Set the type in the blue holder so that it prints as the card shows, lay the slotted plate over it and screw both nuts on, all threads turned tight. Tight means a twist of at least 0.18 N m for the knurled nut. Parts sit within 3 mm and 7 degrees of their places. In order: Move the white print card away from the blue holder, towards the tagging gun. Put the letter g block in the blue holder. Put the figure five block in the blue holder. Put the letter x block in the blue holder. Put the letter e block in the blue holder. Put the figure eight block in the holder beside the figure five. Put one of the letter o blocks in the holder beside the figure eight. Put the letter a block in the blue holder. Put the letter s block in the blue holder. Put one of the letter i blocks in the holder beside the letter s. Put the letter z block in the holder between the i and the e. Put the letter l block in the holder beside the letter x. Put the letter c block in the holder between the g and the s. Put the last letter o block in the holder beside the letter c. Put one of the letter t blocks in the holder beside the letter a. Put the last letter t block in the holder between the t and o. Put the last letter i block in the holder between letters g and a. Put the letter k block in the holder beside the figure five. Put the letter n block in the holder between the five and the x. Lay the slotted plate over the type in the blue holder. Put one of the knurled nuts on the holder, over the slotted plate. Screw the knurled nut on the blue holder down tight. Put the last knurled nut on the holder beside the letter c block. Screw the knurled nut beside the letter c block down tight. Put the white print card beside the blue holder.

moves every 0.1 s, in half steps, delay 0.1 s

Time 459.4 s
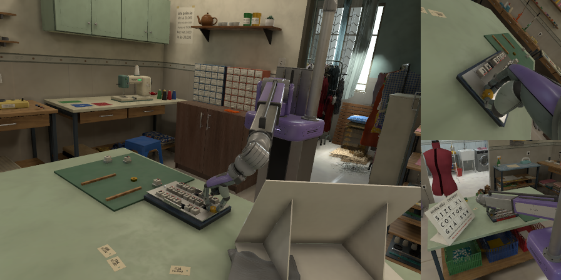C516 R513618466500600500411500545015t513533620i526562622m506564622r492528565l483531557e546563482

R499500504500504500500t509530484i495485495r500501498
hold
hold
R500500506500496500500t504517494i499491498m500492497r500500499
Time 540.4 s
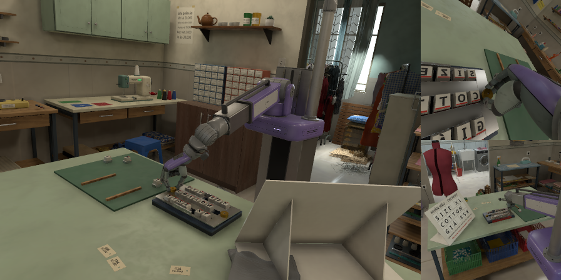C516 R475617496501600500401501485016t514532621i524564622m506562622r492529571l484530562e515561526

Rt504515495i499495499m500496498r500499496
R499498501500504500500t504511496i499497499m500498498r500499496
Rt503509497i499498499m500498499r500500496l500500498
Rt503508498i500498500r500500496
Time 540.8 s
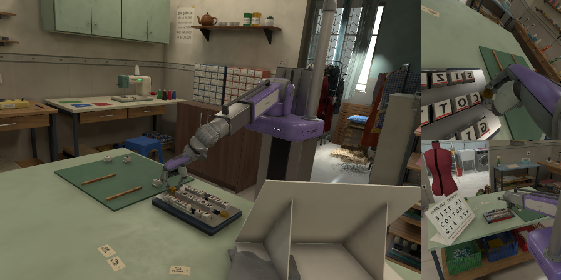C516 R475617496500600500400500493018t514532621i523565623m506563622r492528568l484531558e516561522

Rt503512496i500495499m499496499l500501500
R497496500500496500500t502507498i500497499m500498499r500500499l500500501
R497498500500492500500t500501500i499500500m500501500r500500502
R499498501499476501500t500499500i499501500
R499498501499452501500i500502500m500502500r500500501
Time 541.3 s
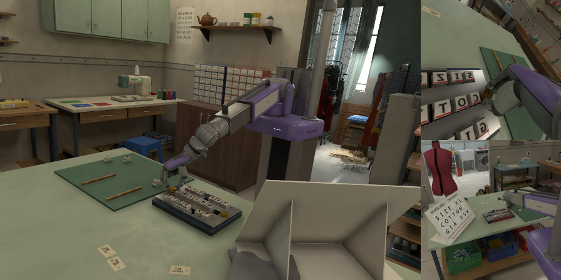C516 R475617496500600500400500490019t514530622i524565622m506563622r492528566l483531557e516561523

R500498503500430500500t500500499
R500498503500418500500i500502500m500502500
R500498503499412499500t500498500i500503500m500503500
R499498501499410499500t500497500i500502500
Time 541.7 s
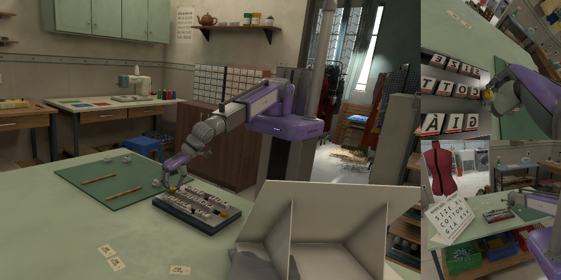C516 R475617496500600501414501449023t515529621i523567622m506566622r492528567l483531558e512561533

R497496503497414500500i500499500l500500501
R497496503497418500500t500498500i500499500m500502500r500501504l500499504
R499496501497436500500t501504501i500500501m500498501r499503511l499502513
R500496500499462499500i500498501m500497501
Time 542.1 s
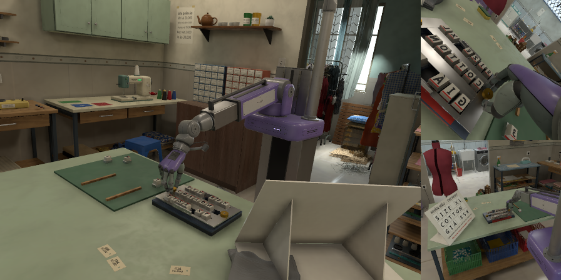C516 R475617496499600501459501409027t514526621i523568622m506568622r492529568l483530559e500561540

Rt500505500i500497500
R500498503499502499500t500504499m500499500
R499498501499522499500t501511496i500494498m500496498r500499496l500500498
R499498501500548500500t501513495i499493498m500494497l501499496
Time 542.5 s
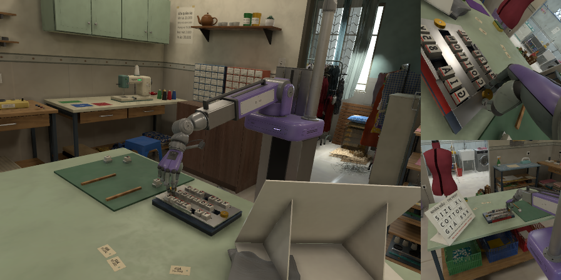C516 R475617496500600500474500403021t515530622i523566623m506566623r491531579l482532570e496561541

R501498501500570500500t502516494i499492498m500492497
R501498501500582500500t503521491i498489497m499490496r500499496l502500496
R500498500500586500500t504526488i498486496m499488495r500499496l501500496
R500496500500590503500r500499496
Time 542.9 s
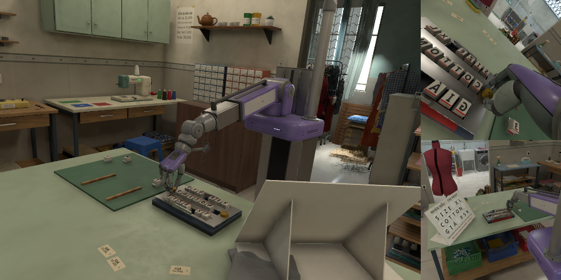C516 R475617496501600500435501424017t514532621i524565622m506564622r491530575l483531565e506561538

R499496501500588503500i497486496r500499496l501499496
R497496500500582503500t505525489r500499496l501500496
R497496500501564501500t504523491i497487497m500491497r500499496
R497496500501536501500t504521491i498489497m501493497r500499496l500500497
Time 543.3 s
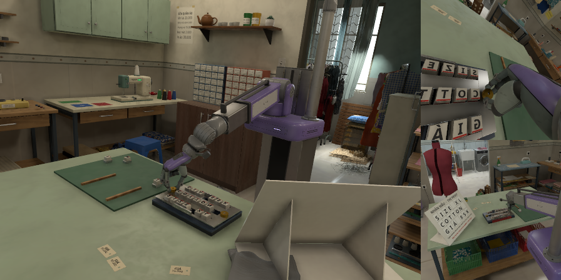C516 R475617496501600499403500475016t514532621i524564622m505563621r492529570l484531560e515561527

Rt502511496i499495499m500497499r500500499l500500499
R497496503501498501500t500501500i500501500m500500499r500501502l500500502
R497496503500478500500t501500500l500500502
R497498503500452500500i500501500m500501500
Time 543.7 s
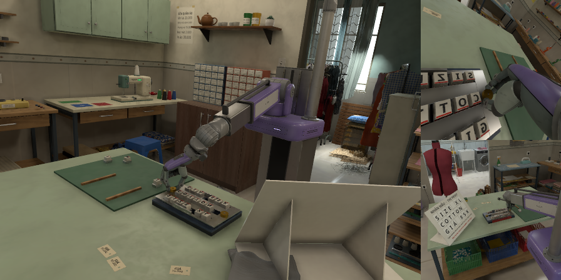C516 R475617496500600500401500490018t514530622i524564623m505563622r492529568l484531558e516561523

R500498503500430500500t500501499i500501500m500501500
R500498503500418500500t499501499i500502500m500502500
R500498503500412500500t499498499i500504500m500504500
R497498503500410500500m500504500
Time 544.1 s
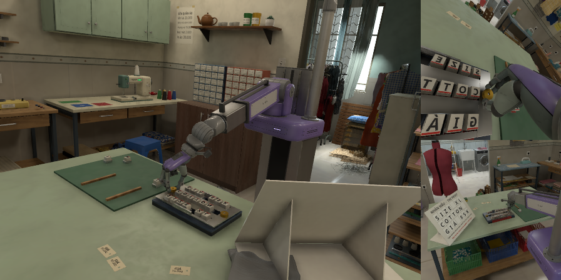C516 R475617496500600501414500449021t515529622i524566623m505565622r492529570l483531559e512561533

R497496503497412500500m500502500l500500501
R497496503497418500500t500497500i500501500m500501500r500501503l500500502
R499496501499436499500t501502501i500498500m501499501r500502508l499501511
R499496501499462499500t501503501m501498501
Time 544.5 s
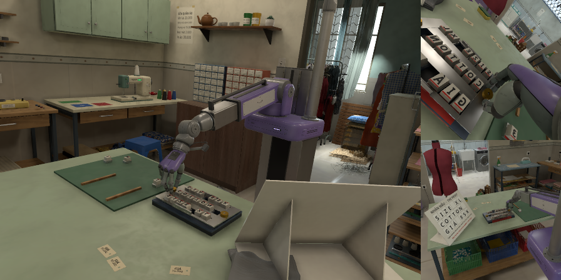C516 R475617496499600501459500409027t514527621i524569623m505568622r492530571l483531560e500561540

Ri500497500
R500498503499502499500t500504500i500497500m500496500
R500500503499522499500m500497500
R501500501500548500500t501500500m500500501
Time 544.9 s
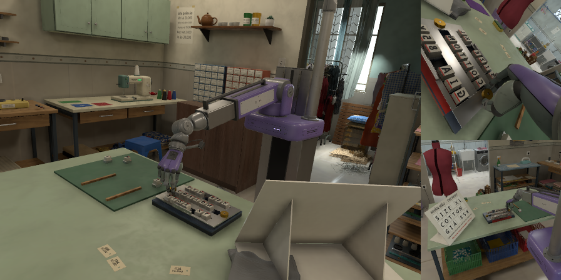C516 R475617496500600500474500403022t515529622i524566623m506566623r492531578l482532570e496561541

R501498501500570500500t502512496i499496499m500496498r500499498l500500499
R501498501500582500500t503523490i498490497m499489495r500499496l501500497
R500498500500588500500t504528487i498487496m499485493l501499496
R500496500500590503500t503525489m500487494r500499496l502499496
